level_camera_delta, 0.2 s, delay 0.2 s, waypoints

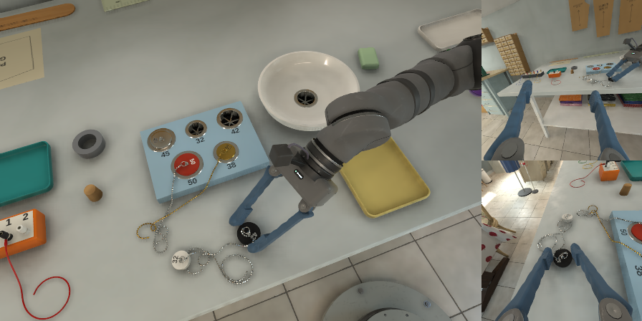R -10 549 180, -66 61 -44, -56 0 83, 40. L -76 425 -199, -56 7 82, 79 35 51, 124. Camera 572, -4 86 50, 100 4 0

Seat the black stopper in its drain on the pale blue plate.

R480470530500500500490 L500500500
